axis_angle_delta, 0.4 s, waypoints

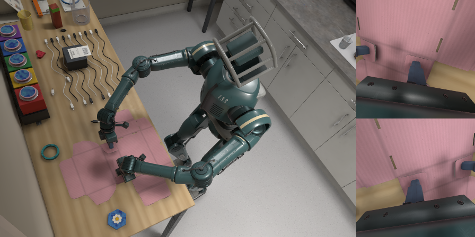R 586 -67 24, -2 24 -97, 0 97 24, 0. L 580 85 21, 1 -26 -96, -2 96 -26, 0. Base. Camera 801 602 1415, -36 -42 -83, -89 43 17

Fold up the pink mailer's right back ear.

right position: 0.1 0.4 -0.8; rotation: 0.99 0.11 0.10 0.4
left position: -1.5 0.1 5.8; rotation: 0.08 0.08 0.99 7.1; gripper: 0.1
base: 0.0 0.0 0.0
